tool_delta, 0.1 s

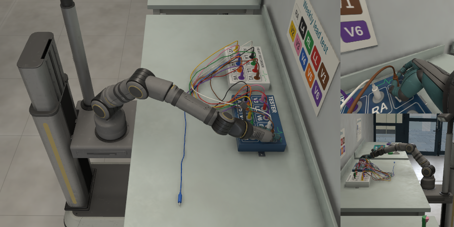R 362 1002 862, 59 58 56, 71 -5 -70, 2, tips 16 28 91, 15 49 92, 6 38 54. Base. Camera 1917, -1 72 69, 100 1 0

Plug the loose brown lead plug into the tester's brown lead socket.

R494500505500500500498t502521486i504480486m500500500 B500500500
